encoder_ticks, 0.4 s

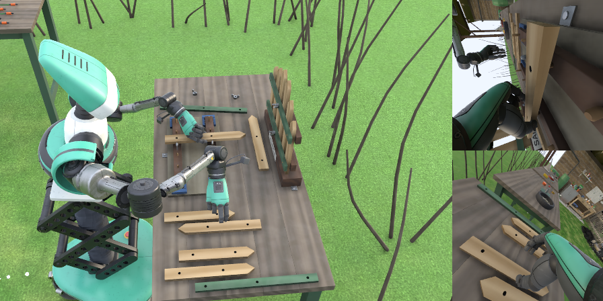R joints 120 44 -115 98 80 -107 139, 518 -281 104, 1 0 -100, -1 -100 0, 54, tips 15 12 125, 23 81 126, 7 81 125, -10 40 66, -22 39 59. L joints 6 35 -2 134 56 -61 -79, 483 157 67, 80 0 -60, 0 100 0, 22, tips 14 -21 124, 15 -73 126, 6 -45 63, -10 -43 56, -21 -41 53. Torso joints 219. Base. Camera 396 -1276 1405, 9 70 -70, 99 -11 2
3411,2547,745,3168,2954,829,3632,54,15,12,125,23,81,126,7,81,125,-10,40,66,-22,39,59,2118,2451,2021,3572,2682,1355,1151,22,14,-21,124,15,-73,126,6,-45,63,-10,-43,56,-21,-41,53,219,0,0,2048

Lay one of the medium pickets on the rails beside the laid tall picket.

3336,2535,718,3161,2911,892,3676,40,15,24,124,23,74,125,6,74,124,-10,40,64,-22,39,59,2102,2447,2011,3556,2677,1378,1133,8,15,-36,121,17,-59,122,6,-45,63,-10,-43,56,-21,-41,54,219,0,0,2048
